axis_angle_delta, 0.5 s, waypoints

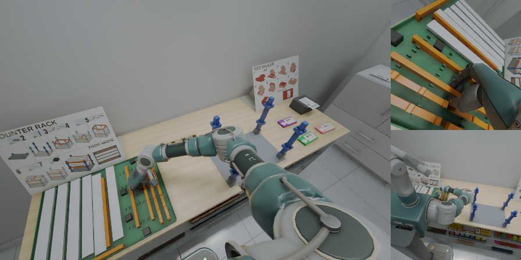R 485 56 875, 0 -14 -99, 1 99 -14, 17, tips 15 31 125, 24 63 125, 6 63 125, -10 40 66, -22 39 60. Base. Head -26 48. Camera 125 -37 1603, 60 -30 -75, -44 -90 0

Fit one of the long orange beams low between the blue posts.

position: 0.0 0.0 0.0; gripper: 0.0; thumb: 0.0 1.2 -0.2; index: 0.0 -0.8 -0.1; middle: 0.0 -0.7 -0.1; ring: 0.0 0.0 -0.1; little: 0.1 0.1 -0.1
base: 0.0 0.0 0.0
